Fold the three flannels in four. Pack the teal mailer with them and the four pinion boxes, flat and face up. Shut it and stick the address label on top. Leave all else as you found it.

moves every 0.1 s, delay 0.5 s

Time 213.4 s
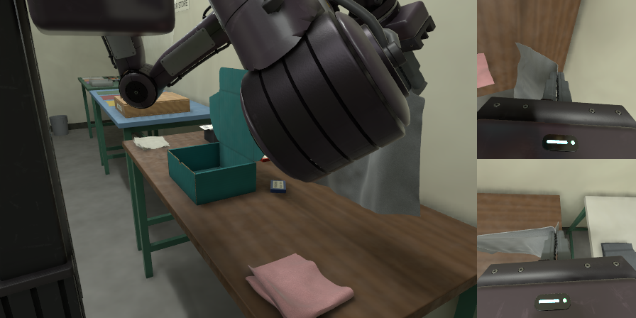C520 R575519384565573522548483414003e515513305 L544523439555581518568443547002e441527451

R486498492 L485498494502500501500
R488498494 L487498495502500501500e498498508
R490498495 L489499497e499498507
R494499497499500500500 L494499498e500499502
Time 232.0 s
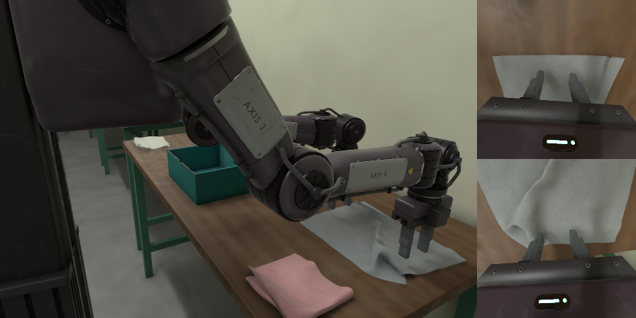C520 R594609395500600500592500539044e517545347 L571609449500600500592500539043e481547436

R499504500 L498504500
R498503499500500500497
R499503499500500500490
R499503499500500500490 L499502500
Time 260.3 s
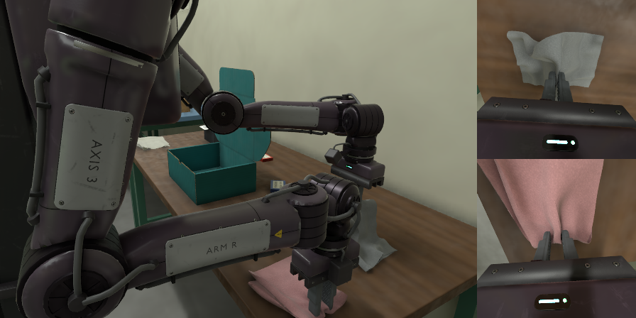C520 R538615362500600500588500548018e460557316 L568596418500600500451500587004e492539430

R499501500500500500494
R499501500500500500495
R499501500500500500495
R499501500500500499495
hold
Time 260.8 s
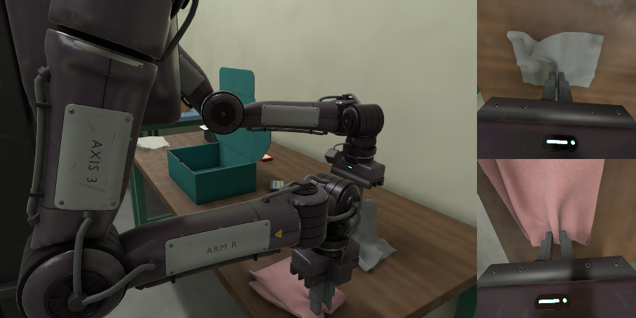C520 R538615362500600500588500548012e460557316 L568596418500600500451500587004e492539430

R498501500500500500500
hold
R499500500
hold
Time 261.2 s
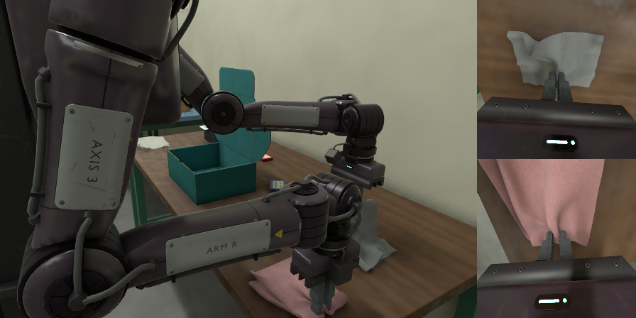C520 R538615362500600500588500548010e460557317 L568596418500600500451500587004e492539430

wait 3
R499499500
hold
R498496500e502496502 L498495500e500495501
R498489500e502489502 L498488500e500488501
R499481501e502483502 L498480500e501482501
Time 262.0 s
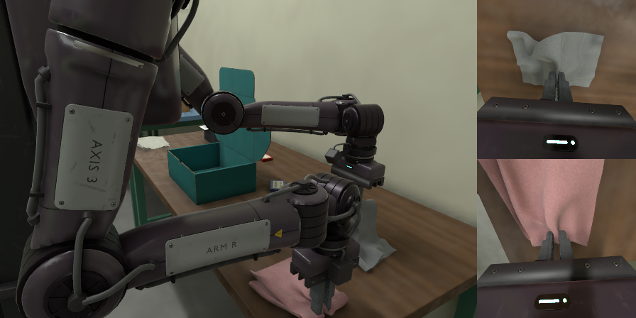C520 R538614362500600500588500548009e459557316 L568596418500600500451500587004e492539430

R499499500e502499501 L498499500e501497504
Re502509501 Le501508503
hold
hold
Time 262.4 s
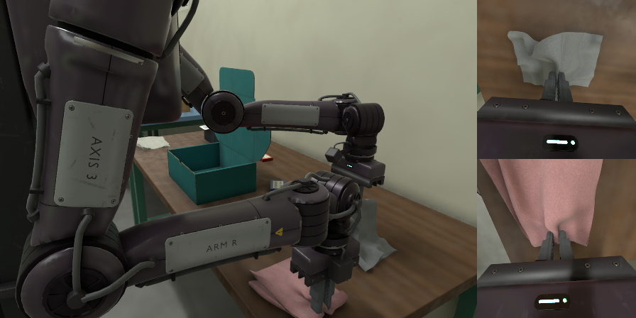C520 R538613362500600500588500548009e459556316 L568595418500600500451500587004e491539430

hold
hold
hold
hold
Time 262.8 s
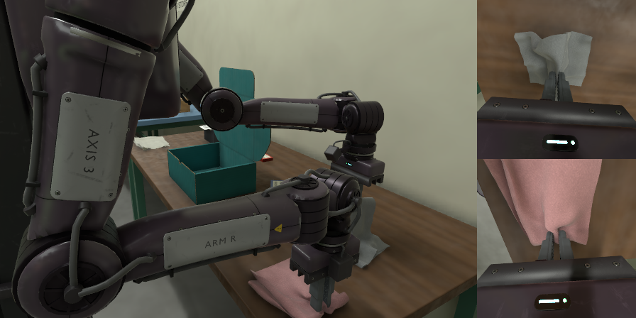C520 R538612362500600500587500548009e459555316 L568594418500600500451500587004e491537430

hold
hold
hold
R499497500
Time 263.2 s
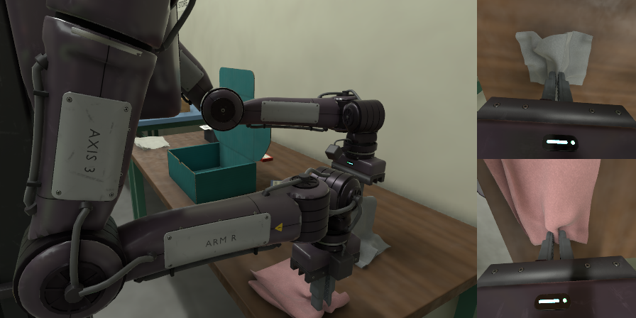C520 R538612362500600500588500548009e459555317 L568594417500600500451500587004e491537430

R499494500e502495501 Le500494508
R498490500e502490501 Le499490511
R498488501e502487501 Le499487512
R499486501e502486501 Le498486512
R499483500e503484501 Le498484512
R499481500e502483501 Le499482510
R499480500e502482502 Le499481509
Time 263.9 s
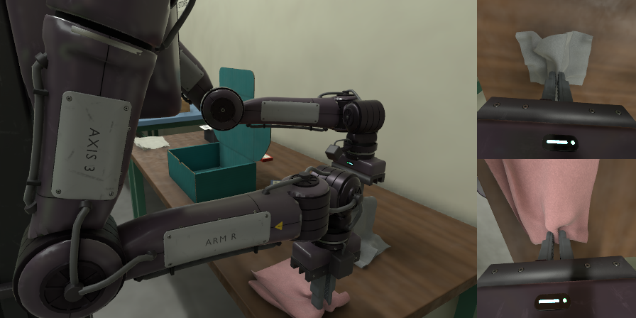C520 R538611362500600500588500548009e459554317 L568594417500600500451500587004e491536431

R499480500e502481502 Le500480508
R499479500e502481502 Le500479506
R499480500e502481501 Le501478504
R499481500e503481501 Le502478503
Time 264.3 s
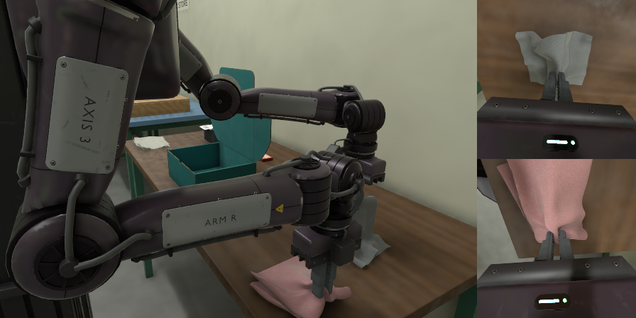C520 R537604362500600500587500548009e459547316 L568594417500600500451500587004e490530435

R499482500e502482501 Le502479502
R499484500e502485501 Le503481500
R499487500e502488501 Le503484500
R499489500e502490501 L499498500e503487499
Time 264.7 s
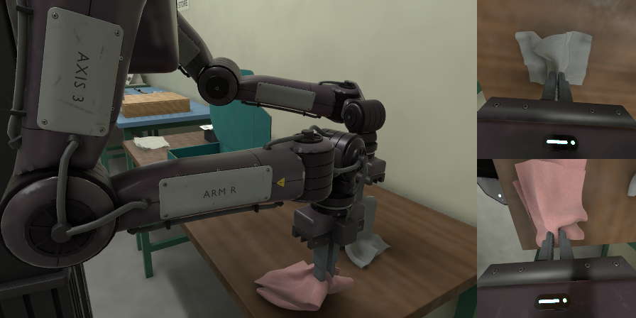C520 R538595362500600500588500548009e459538317 L568594418500600500451500587004e490522438

R499491500e502493502 Le502491499
Re502497502
hold
hold
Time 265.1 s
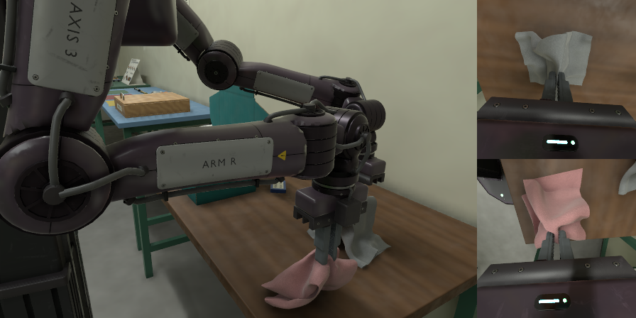C520 R538588362500600500588500548009e459530316 L567594418500600500451500587004e490513439

hold
hold
hold
hold
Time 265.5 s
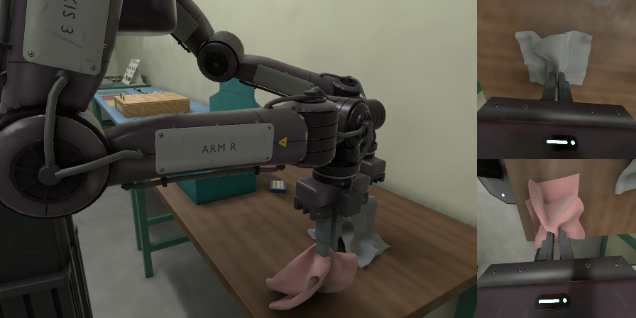C520 R538584362500600500587500548009e459527316 L568594418500600500451500587004e491509439

hold
hold
hold
hold
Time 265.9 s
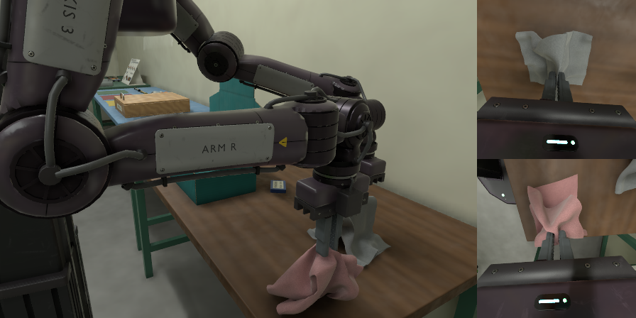C520 R538584362500600500588500548009e459527316 L568594418500600500451500587004e491509439

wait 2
Le506494501
Le512488504
L499498500e515484504
Le514483503
Le514484501
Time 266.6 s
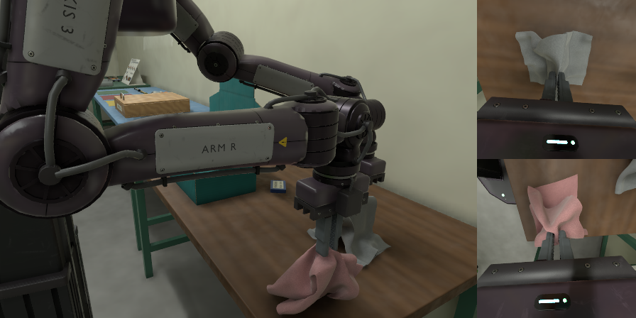C520 R538584362500600500588500548009e459527316 L568594418500600500451500587004e491509439

Le513484500
Le512484498
Le512485497
Le511486496
